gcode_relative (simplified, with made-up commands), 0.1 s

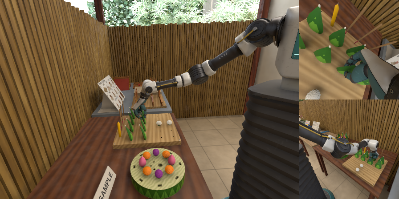R 371 -659 47, -24 13 -96, 84 -47 -27, 10, tips 15 32 124, 24 56 126, 6 58 125, -10 40 65, -21 39 58. Base. Camera 788 150 493, -48 -81 -33, -85 52 -4

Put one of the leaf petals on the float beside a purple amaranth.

G91 G1 X-0.1 Y-0.4 Z3.3 A0.0 B0.0 C0.0 S0.0
M100 (index) -0.1 -1.0 -0.4
M100 (middle) 0.2 -0.9 -0.5
M100 (ring) 0.0 0.0 -1.7
M100 (little) 0.2 0.0 -1.4
